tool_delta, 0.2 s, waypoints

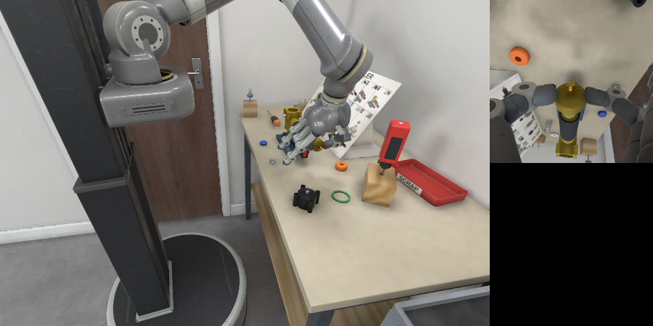R 215 364 641, 1 94 34, -99 7 -15, 30, tips 0 -29 157, 30 103 173, 0 25 158, -30 103 173. Base. Camera 1295, -1 54 84, 100 1 0

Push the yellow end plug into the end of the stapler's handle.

R484500520502498499486t500526485i500500500m500462475r500500500 B500500500
